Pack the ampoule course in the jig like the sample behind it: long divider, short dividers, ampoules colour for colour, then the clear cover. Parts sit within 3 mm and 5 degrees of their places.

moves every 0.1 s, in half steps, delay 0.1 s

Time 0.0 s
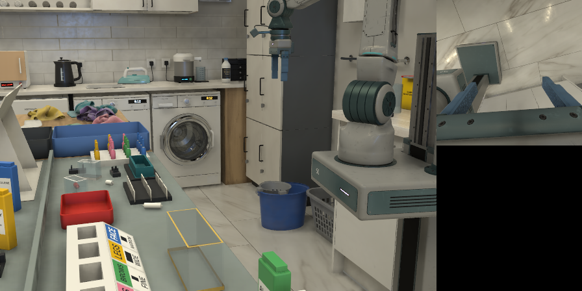C512 R550528641500600499488501599110e615447586

hold
B504500497
B514500491
B529500481
B542499472
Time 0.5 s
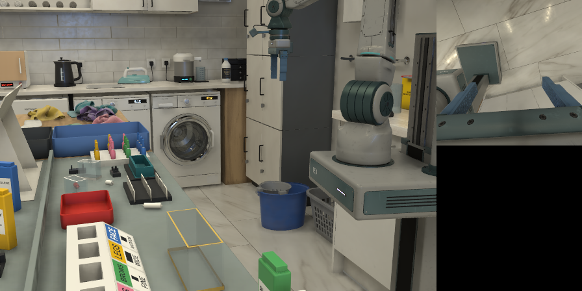C512 R547527642500600499490501600110e610447585

B553498464
B560498460
R500500502 B563498460
B562498461
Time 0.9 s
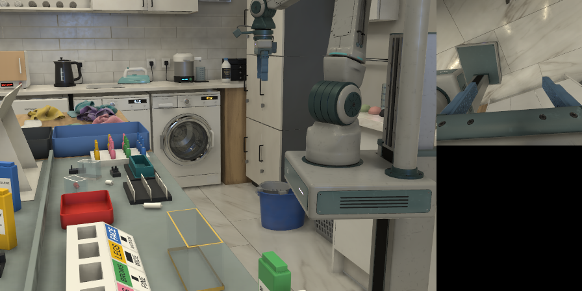C512 R531528647500600499501501600110e588447584

B558498462
R502500500 B550498468
B539499475
B526499485
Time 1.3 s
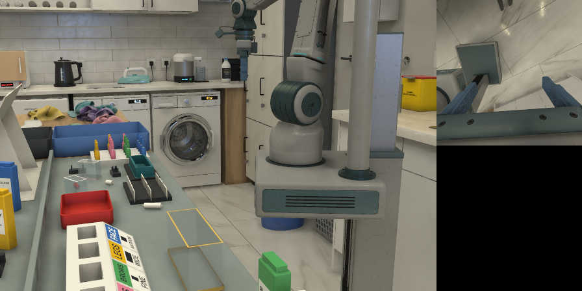C512 R518528653500600499511501599110e569447584

R502500500 B511500494
hold
hold
hold
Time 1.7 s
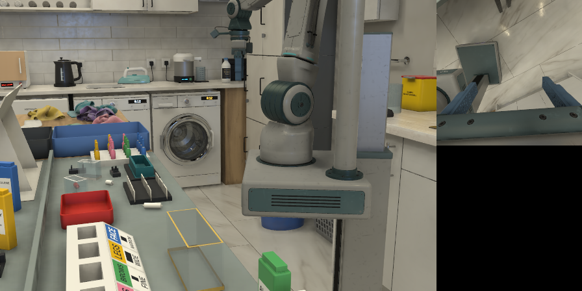C512 R517528654500600499512501599110e566447585

hold
hold
hold
R489500490500504500500
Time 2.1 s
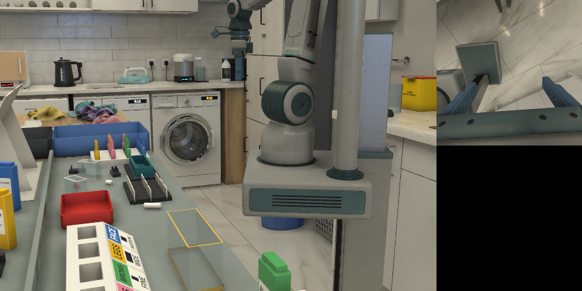C512 R517528654500600499512501599110e567447585

R474498478500508500500
R452498457500514500500
R432498437500520500460
R417500420500526500460
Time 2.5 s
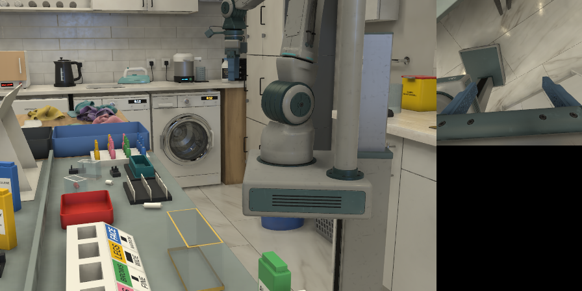C512 R510528647500600499520501598110e563445581

R411498412500528500460e481494474
R412498407501530502460
R416498406501530502460
R417498402501530502476
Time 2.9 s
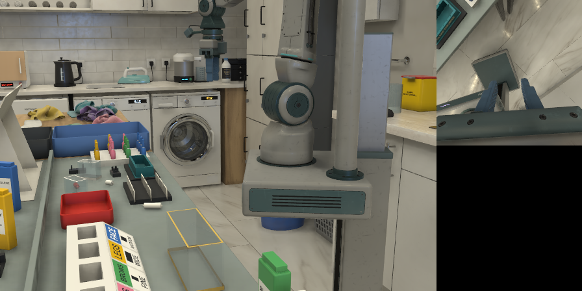C512 R492528629500600500540500592028e557443575

R416500400498528501500
R420500399498528501500
R423498396499530502500
R427498393499530502500
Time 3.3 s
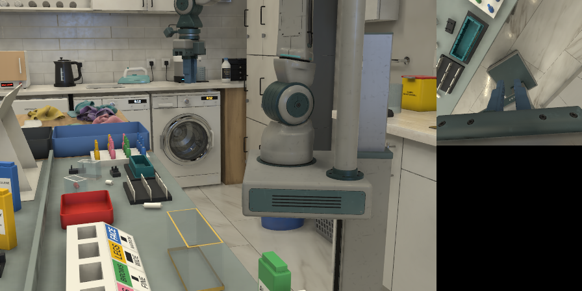C512 R473528605500600500560500580015e550442571

R429502392499530502500
R431520392500528500500
R434540389498528501500
R437566386499530502500
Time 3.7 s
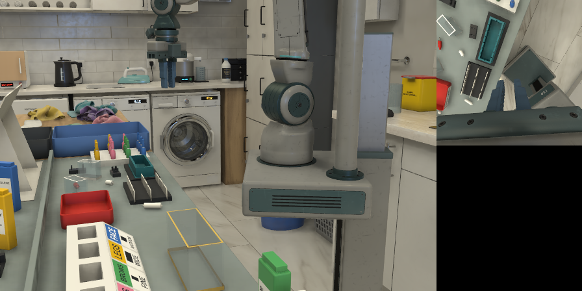C512 R459532581501600500576499565015e540442566

R441586385499530502500
R445598384498528501500e411516436
R445600384498528501500e409524427
R450600385501528502500
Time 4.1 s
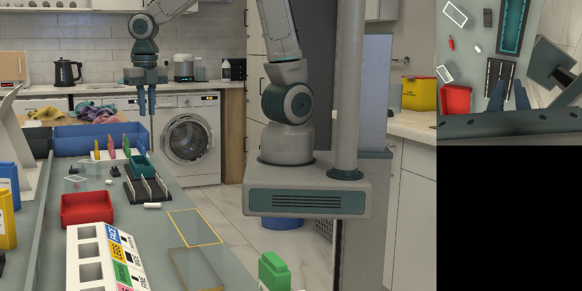C512 R447551557501600500588499547015e521445553

R456600394501526502500
R468598417499520502500
R477592442499514502500
R489570472499508502500
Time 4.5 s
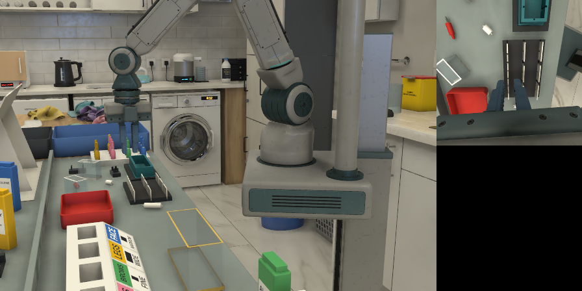C512 R440572539501600500594499533015e506454539

R496546491
R500520500
R501506502
hold
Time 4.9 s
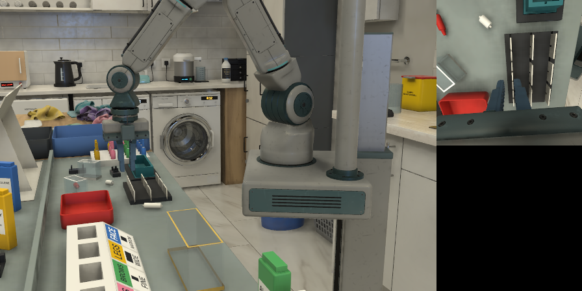C512 R440578537500600500595500532015e502456537

hold
R504512499500502500500
R508526498500504500500
R510534497500506500500
R508532500
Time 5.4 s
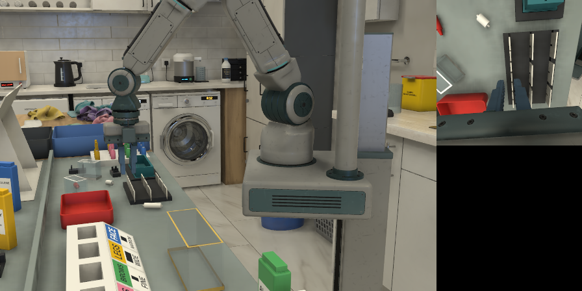C512 R441582537500600500595500530015e500458536

R504530499500502500500
R500526500
R500522500
R500514500
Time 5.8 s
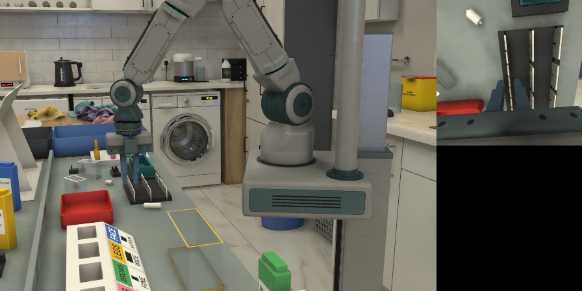C512 R441587537500600500596500529015e497460535

R500508500
R500506500500500500484
hold
hold
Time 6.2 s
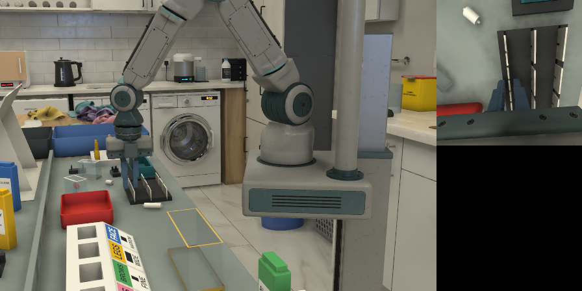C512 R442589537500600500596500528002e496461535

hold
R500498500
R500484500
R500464500
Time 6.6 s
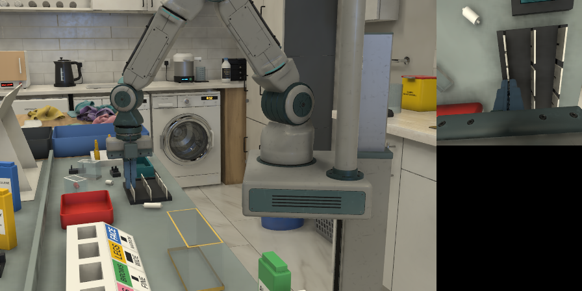C512 R442589537500600500596500529001e496461535

R501438502
R500424508
R501440527
R498470550
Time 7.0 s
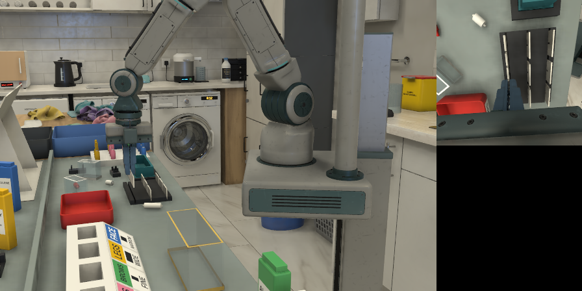C512 R442576538499600500596501529001e505454539

R498490579
R499498601
R501500615
R500500620
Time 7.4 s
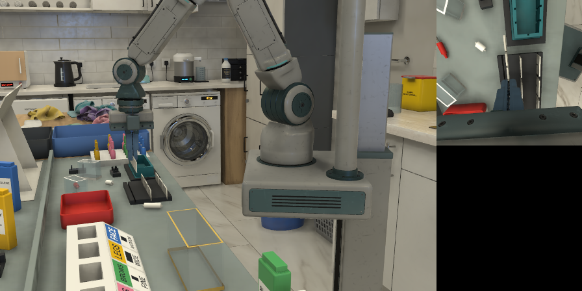C512 R441574556500600500596500529001e503453547

R498500618
R499500614502502499500
R499504593
R499506568
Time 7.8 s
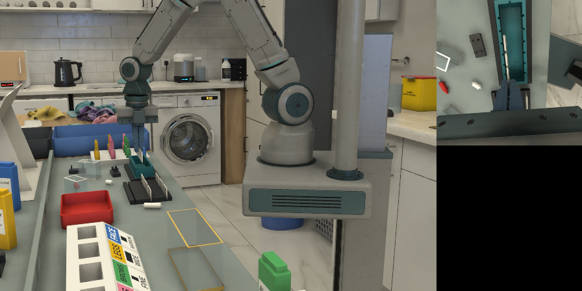C512 R441574577500600500596500528001e500454554

R500516539
R501522518
R501518504
R500512500
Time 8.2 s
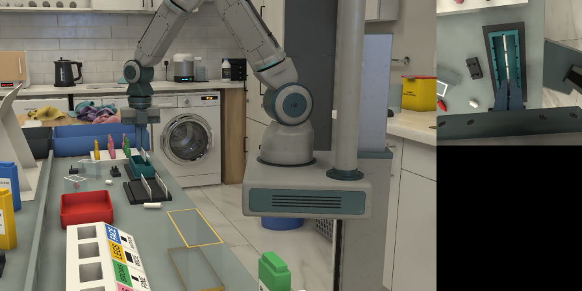C512 R441578587500600500596500528001e496456558

hold
hold
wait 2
R500500500
hold
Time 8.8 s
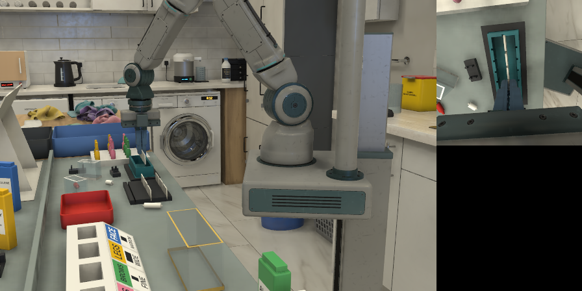C512 R441579587500600500596500528001e495456558

hold
R496504501
R494508502
hold
R498502501
hold
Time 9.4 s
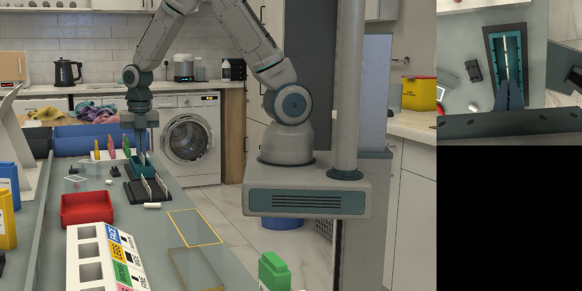C512 R440580587500600500596500528001e494457558

hold
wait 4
R500502500
R500504500
R500504500
